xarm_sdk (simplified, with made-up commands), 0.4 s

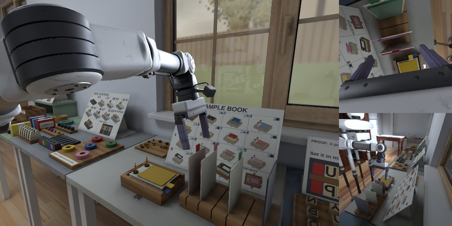R 668 -318 200, 2 -25 -97, -100 -4 -1, 110. Base. Camera 222 -593 392, 74 64 -21, 65 -76 -1
arm.set_servo_cartesian([668.2, -318.5, 199.6, -179.7, -14.7, -87.5])
arm.set_gripper_position(850)
base.move(0.0, 0.0, 0.0)

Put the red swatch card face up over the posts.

arm.set_servo_cartesian([669.2, -318.9, 138.8, -179.8, -14.7, -87.5])
